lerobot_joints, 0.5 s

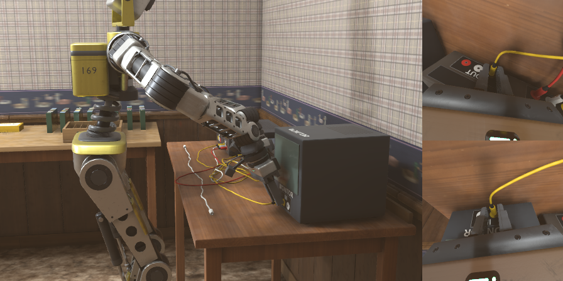R joints 46 73 -79 101 -134 46 -138, 439 -396 39, 42 -7 -90, -5 99 -10, 21. L joints 53 -9 -77 56 -139 59 -115, 497 -152 38, 31 -31 -90, 5 95 -31, 17. Torso joints 426. Base. Camera 9 -1716 489, 18 96 -20, 98 -18 -1
{"right_j1.pos": 45.7, "right_j2.pos": 72.7, "right_j3.pos": -78.9, "right_j4.pos": 101.4, "right_j5.pos": -133.8, "right_j6.pos": 45.5, "right_j7.pos": -137.8, "right_grip.pos": 19, "left_j1.pos": 53.2, "left_j2.pos": -8.7, "left_j3.pos": -76.5, "left_j4.pos": 55.7, "left_j5.pos": -139.0, "left_j6.pos": 59.1, "left_j7.pos": -114.7, "left_grip.pos": 15, "t1.pos": 426.4, "forward.pos": 0.0, "left.pos": 0.0, "turn_left.pos": 0.0}

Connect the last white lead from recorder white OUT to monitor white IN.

{"right_j1.pos": 46.0, "right_j2.pos": 75.6, "right_j3.pos": -77.2, "right_j4.pos": 107.7, "right_j5.pos": -135.3, "right_j6.pos": 51.1, "right_j7.pos": -129.3, "right_grip.pos": 19, "left_j1.pos": 52.3, "left_j2.pos": 3.7, "left_j3.pos": -74.7, "left_j4.pos": 80.8, "left_j5.pos": -143.2, "left_j6.pos": 73.3, "left_j7.pos": -101.8, "left_grip.pos": 18, "t1.pos": 425.7, "forward.pos": 0.0, "left.pos": 0.0, "turn_left.pos": 0.0}
